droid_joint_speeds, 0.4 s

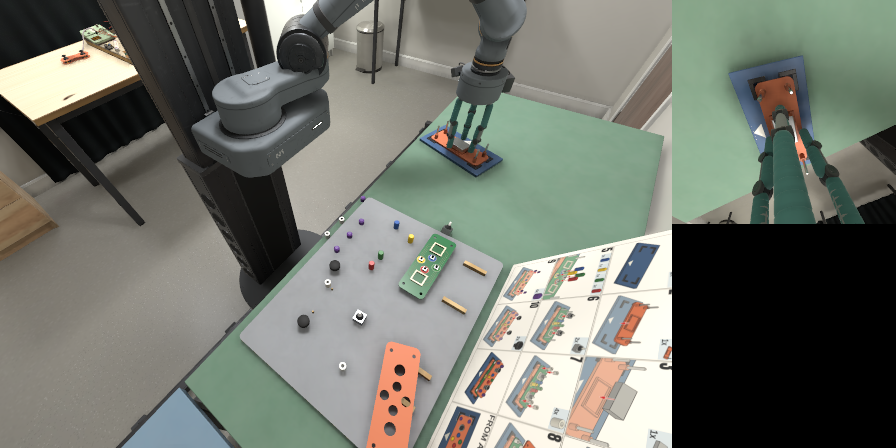R joints -75 39 44 93 -12 49 10, 431 395 38, 0 1 -100, 21 -98 -1, 51. Torso joints 719. Base. Camera 605 -362 572, -41 47 -78, 79 61 -5

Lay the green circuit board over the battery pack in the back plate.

[0.09, -0.06, -0.23, 0.02, -0.08, 0.26, -0.20, 0.60, 0.000, 0.000, 0.000, 0.000]
